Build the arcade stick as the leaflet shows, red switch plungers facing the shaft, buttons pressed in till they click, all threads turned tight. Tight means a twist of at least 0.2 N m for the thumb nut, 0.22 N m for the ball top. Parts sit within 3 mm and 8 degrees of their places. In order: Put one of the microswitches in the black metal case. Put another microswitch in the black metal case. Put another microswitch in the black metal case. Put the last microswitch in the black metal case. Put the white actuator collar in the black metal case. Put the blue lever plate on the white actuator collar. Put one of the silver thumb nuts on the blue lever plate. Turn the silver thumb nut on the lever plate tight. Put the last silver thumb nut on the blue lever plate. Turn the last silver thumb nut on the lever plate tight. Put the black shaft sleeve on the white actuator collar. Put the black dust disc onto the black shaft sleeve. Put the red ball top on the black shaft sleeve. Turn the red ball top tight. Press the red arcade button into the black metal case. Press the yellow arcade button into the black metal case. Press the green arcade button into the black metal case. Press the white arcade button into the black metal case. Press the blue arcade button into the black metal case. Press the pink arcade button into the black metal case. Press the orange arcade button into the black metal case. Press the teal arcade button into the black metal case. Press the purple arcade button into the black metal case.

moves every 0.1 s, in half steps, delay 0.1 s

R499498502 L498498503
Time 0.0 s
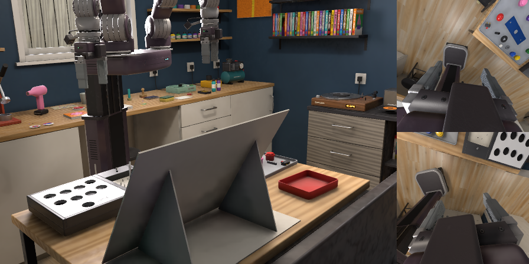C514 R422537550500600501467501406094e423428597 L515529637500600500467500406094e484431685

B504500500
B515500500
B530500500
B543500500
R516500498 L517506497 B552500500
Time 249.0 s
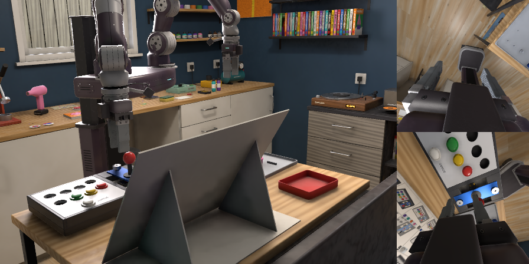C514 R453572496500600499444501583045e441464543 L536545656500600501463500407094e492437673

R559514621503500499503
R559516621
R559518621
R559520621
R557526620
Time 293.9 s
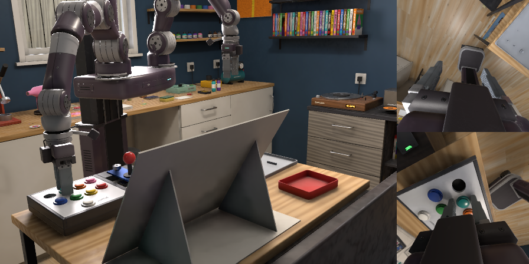C514 R416597484500600500444500583039e420486528 L536545656500600500463500407094e492437673

R499498502500500500461
hold
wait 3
R499502502
R499508502
R499512502
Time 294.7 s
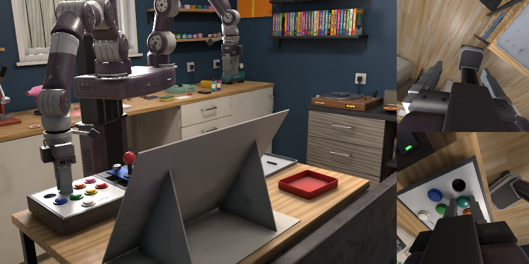C514 R416597484500600500444500583032e420486528 L536545656500600500463500407094e492437673

R499516502
R499516502
R499514502
R499504502
R499492502
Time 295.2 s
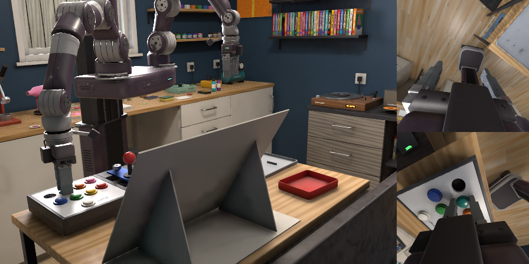C514 R416597484500600500444500583032e420487528 L536545656500600500463500407094e492437673

R499490502
hold
hold
R499490502499500502510
R499490502500500500507
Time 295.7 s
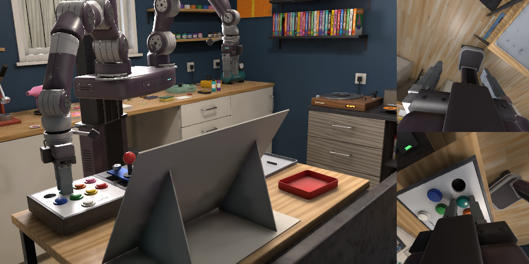C514 R416597484500600500444500583032e420486529 L536545655500600500463500407094e492437673

hold
R498498503500500500500
hold
hold
hold
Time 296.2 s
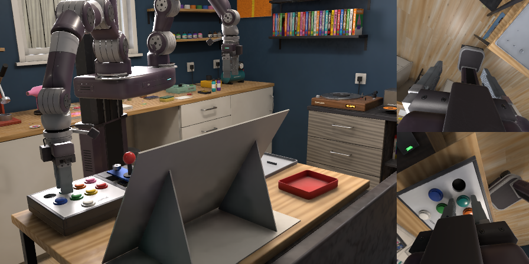C514 R416596483500600500444500583039e420486529 L536545656500600500463500407094e492437673

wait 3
R501498503
hold
R500496504
hold
hold
R501474503
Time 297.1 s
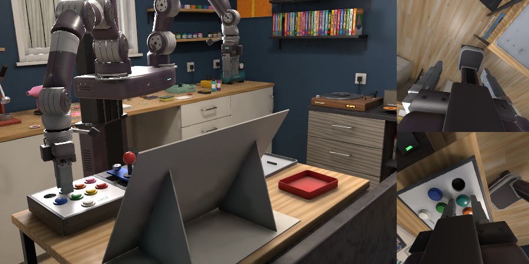C514 R416596484500600500444500583039e420485529 L536545656500600500463500407094e492437673

R507448504500500500503
R521424512
R538414522
R565418536
R586432547
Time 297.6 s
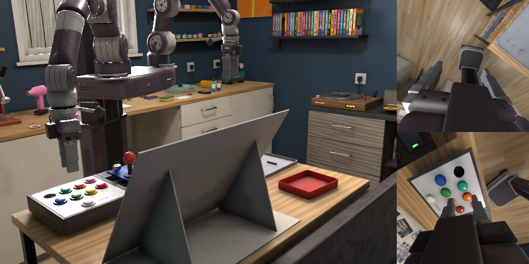C514 R422580487500600500444500583042e423474534 L536545656500600500463500407094e492437673

R605454555
R614474558501500498503
R618488560
R618498563
R618506563
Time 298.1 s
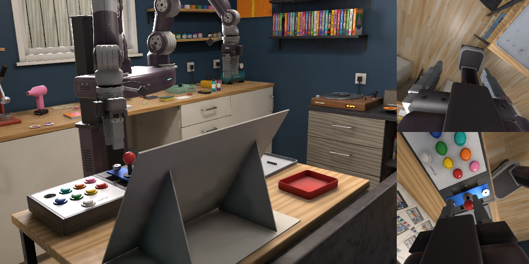C514 R450572501499600499444500583045e438462545 L536545656500600501463500407094e492437673

R617512562
R617516562
R616518564502500497503
R617518562
R617518562
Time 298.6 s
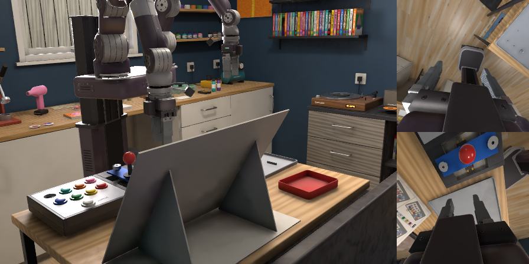C514 R480576516499600500444500583048e455463552 L536545656500600501463500407094e492437673

R617520562
R617520562
R617520562
R617520562
R615526561
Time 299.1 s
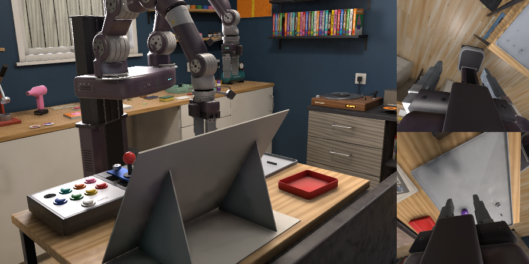C514 R510581532499600500444500583048e473470559 L536545656500600500463500407094e492437673

R607534559
R588548548
R565558536
R536556521
R517548510
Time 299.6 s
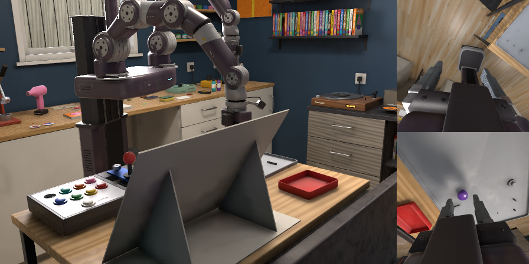C514 R533593544499600500444499583048e489484566 L536545656500600500463500407094e492437673

R505532503
R499516502
R499506502
hold
hold
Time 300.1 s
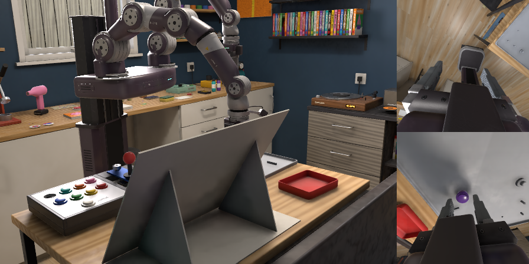C514 R534599544500600500444500583048e491491566 L536545656500600500463500407094e492437674

hold
hold
hold
R498498499
R497498498
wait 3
R496508500
R497520498
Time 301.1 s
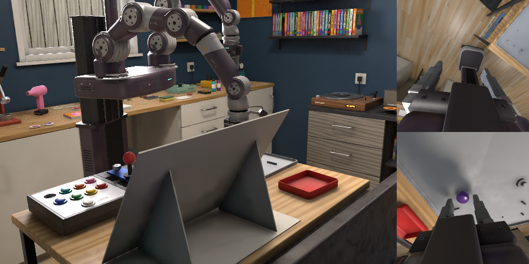C514 R534599544500600500444500583048e491491566 L536545656499600500463500407094e492437673

R497524498
R498522499e498526499 Le503498499
R497512501
hold
R499498502
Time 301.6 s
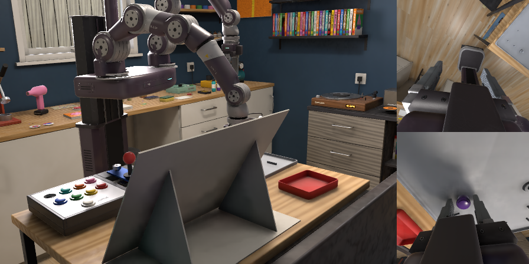C514 R533605544500600500444500583048e491496565 L536545656500600500463500407094e492436673

R499498502500500500460
R500498500500500500460
R498498499500500500467
R497498501
hold
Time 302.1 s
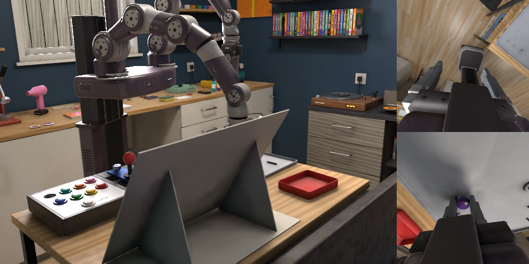C514 R533605543500600500444500583032e491496565 L536545656499600500463500407094e492436673

hold
R497474501
R492450498
R475428487
R450418478
R425422462
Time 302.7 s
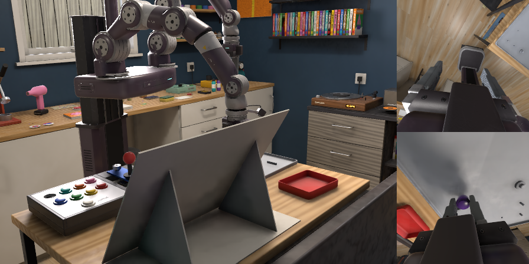C514 R531596542500600500444500583032e489488565 L536545656499600500463500407094e492436673

R403436452
R391452445
R386462442
R383470442
R383474442
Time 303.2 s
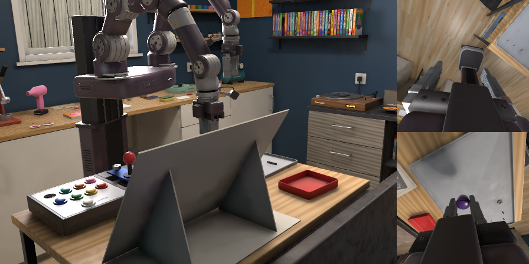C514 R508581530501600500444500583032e473470559 L536545656499600500463500407094e492436673

R381476441
R382474440
R381474441
R381474441
R381476441
